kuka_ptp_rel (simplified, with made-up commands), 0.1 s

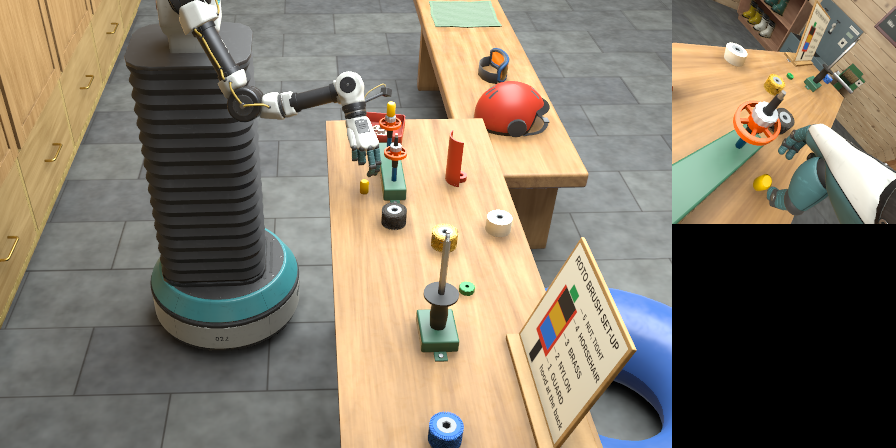R joints 23 25 82 -11 -90 64, 488 -498 976, 1 0 -100, 30 -95 0, 48, tips 15 15 124, 24 78 125, 6 78 126, -10 40 66, -22 39 59. Torso joints 455. Base. Camera 308 -2299 2152, 4 79 -61, 100 -5 0

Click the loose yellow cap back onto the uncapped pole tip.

PTP_REL {A1 -0.18, A2 -0.34, A3 -0.85, A4 -0.49, A5 0.53, A6 0.94}
GRIP(48.0)
